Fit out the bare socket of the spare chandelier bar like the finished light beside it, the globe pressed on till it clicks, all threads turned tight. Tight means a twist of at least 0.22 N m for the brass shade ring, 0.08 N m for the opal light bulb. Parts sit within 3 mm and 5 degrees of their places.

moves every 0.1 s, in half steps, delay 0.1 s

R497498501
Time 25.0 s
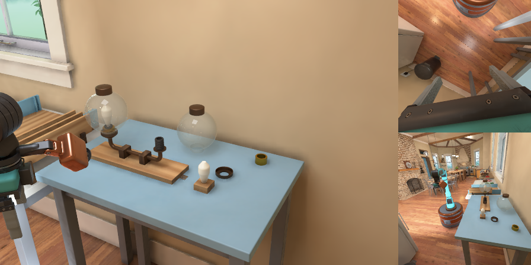C526 R401630410500600500468500595110

B502499500
B509497500
B518493500
B527490500
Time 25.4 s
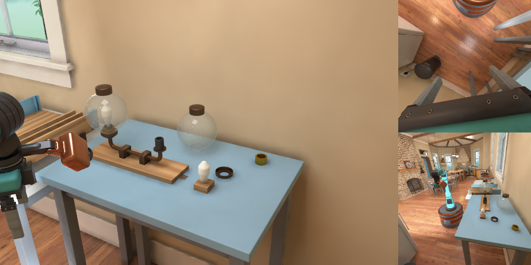C526 R406630410500600500468500595110

B535486500
B542483500
B549481500
B555479500
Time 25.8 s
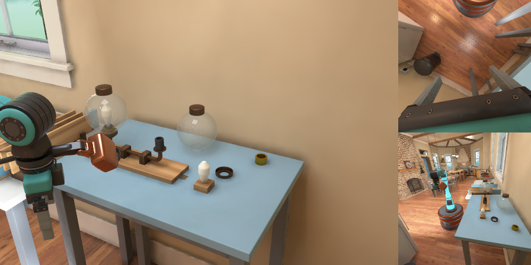C526 R423631409500600500468500595110

B559477501
B563476501
B566475500
B567474500
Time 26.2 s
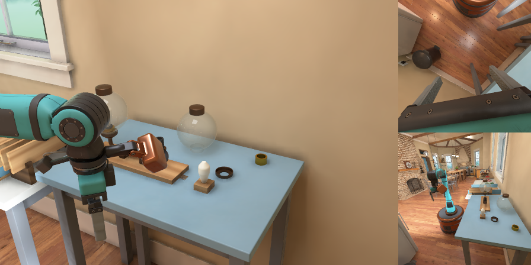C526 R451630408500600500468500595110

B567474500
B565475500
B563476500
B559477501
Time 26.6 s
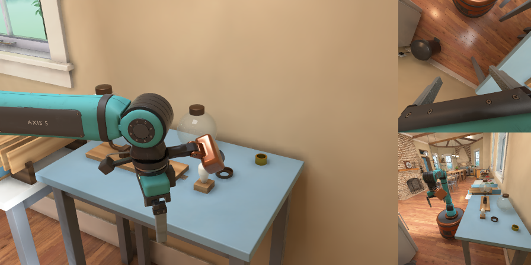C526 R481631407500600500468500595110

B555478501
B549481500
B542484500
B534487500
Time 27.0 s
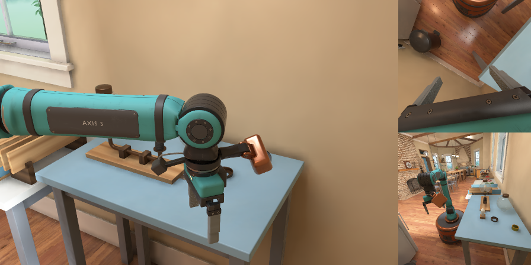C526 R505631406500600500468500595110

B526490500
B518493500
B509496500
hold
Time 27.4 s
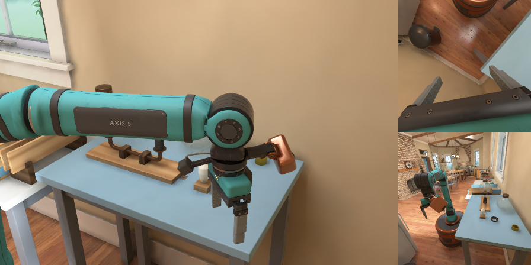C526 R512631406500600500468500595110

hold
hold
hold
hold
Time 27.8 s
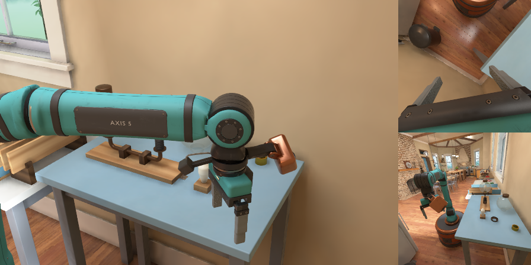C526 R512631406500600500468500595110

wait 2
E494511
E480535
E461569
E442602
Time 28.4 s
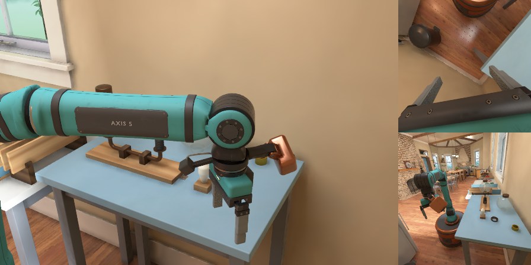C526 R512631406500600500468500595110

E427628
E420641
E420640
E429626
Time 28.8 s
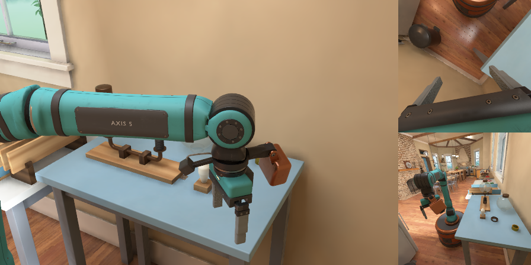C526 R512631406500600500468500595110

E444598
E465562
hold
hold
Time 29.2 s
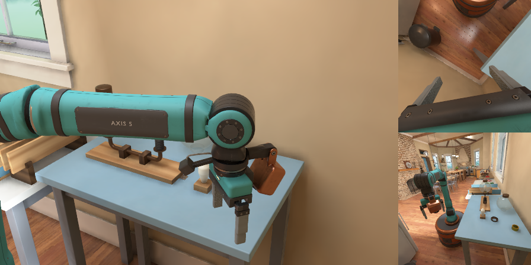C526 R512631406500600500468500595110

hold
hold
hold
hold
R499500515
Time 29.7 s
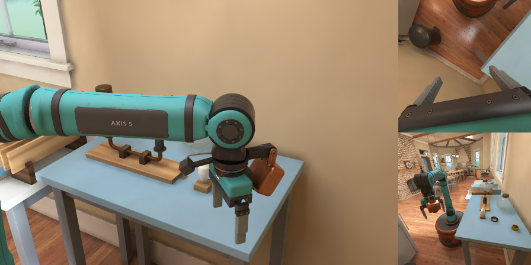C526 R512631406500600500468500595110

R500502532501500498500
R499508559501500496500
R500510580502500494495
R501514602503498492500
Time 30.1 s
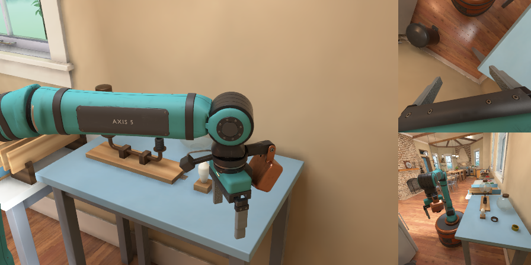C526 R512632414501600501468500595105

R503516615503498492496
R502518623503498491500
R503520626506498489497
R504518627507498487500
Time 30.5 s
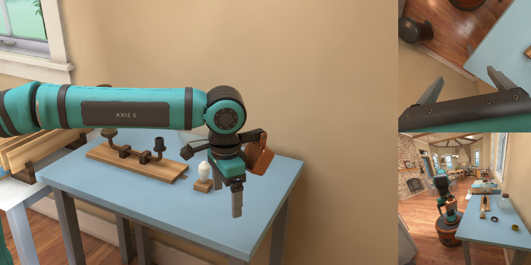C526 R513635435507600502467500594098

R504520627506500489497
R505518627504500489500
R505518627505498487497
R504518627507498487500
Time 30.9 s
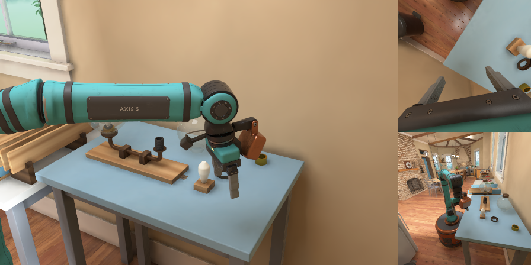C526 R515640460514599505466500594092

R504520625507498488500
R505520625507498488500
R507518626505498487500
R506518626505498487500
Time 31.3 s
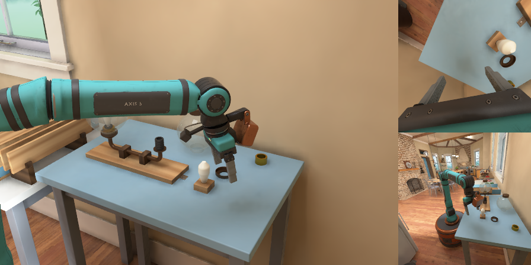C526 R516644482521597508465500594092

R504520625505498487500
R505524624507498488500
R504528624507498488500
R505536620506498490500
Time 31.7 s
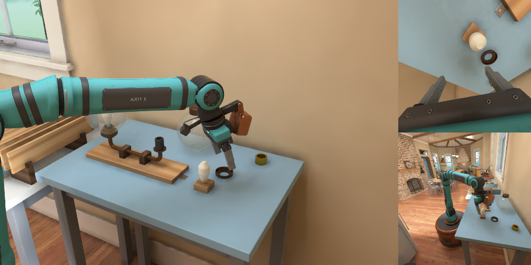C526 R517648501528596510464500593092

R505544615504498491500
R503552596504500491500
R502558576503500493500
R501552548504500495500
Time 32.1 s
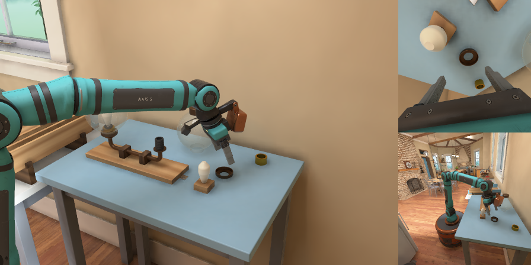C526 R518657520533594512464501593092

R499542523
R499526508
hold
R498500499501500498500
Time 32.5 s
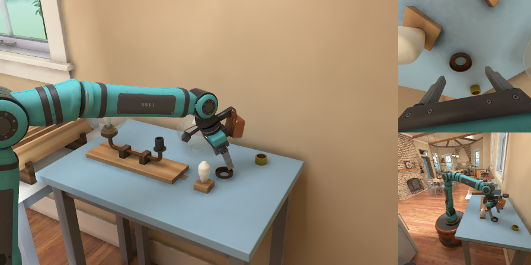C526 R518663523534593513464500593092

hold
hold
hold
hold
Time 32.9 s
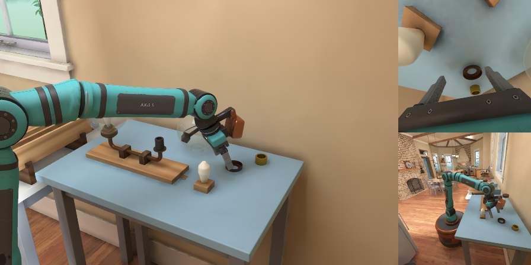C526 R518663523534593513464500593092

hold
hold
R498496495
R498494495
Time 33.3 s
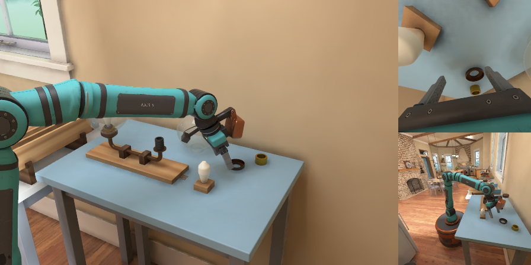C526 R518663523534593513464500593092

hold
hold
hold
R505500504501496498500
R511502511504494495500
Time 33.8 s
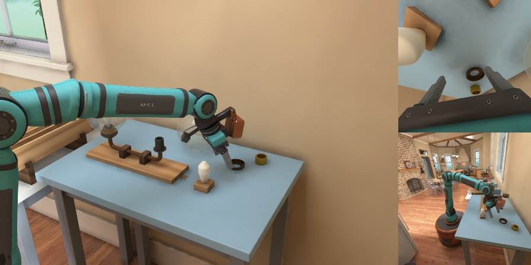C526 R518662523534593513463500593092

R517504517506490490500
R521504522509488484500
R525504528511484479500
R528506530513482475500
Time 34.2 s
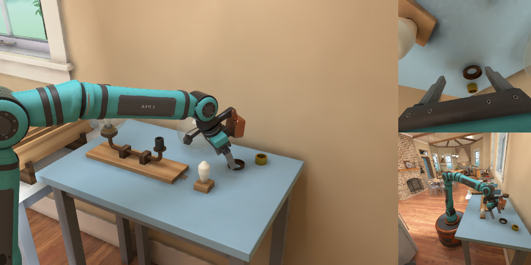C526 R522664527541589520457499590092

R530506530513482477500
R526506527511484479500
R522504522509488484500
R516502516505492487500
